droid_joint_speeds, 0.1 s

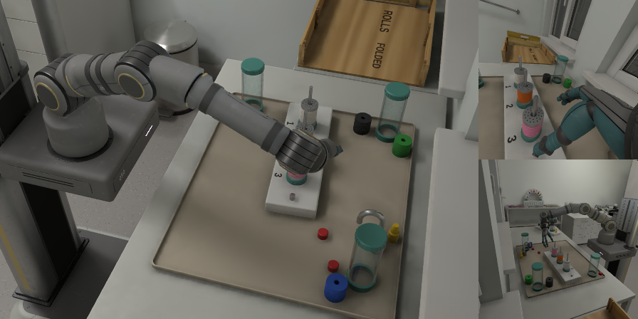R joints 18 55 8 54 41 76 -59, 586 21 127, -34 35 -87, 72 70 0, 81, tips 13 -8 104, 20 86 105, 5 89 105. Torso joints 475. Base. Camera 687 -839 969, -20 68 -70, 96 28 0

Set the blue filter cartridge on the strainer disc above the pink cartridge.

[0.03, -0.46, -0.16, 0.40, 0.05, -0.63, 0.33, 0.29, -0.005, 0.029, 0.000, 0.000, -0.030, 0.000, 0.000, -0.031, 0.000, 0.000, 0.000, 0.000, 0.00]
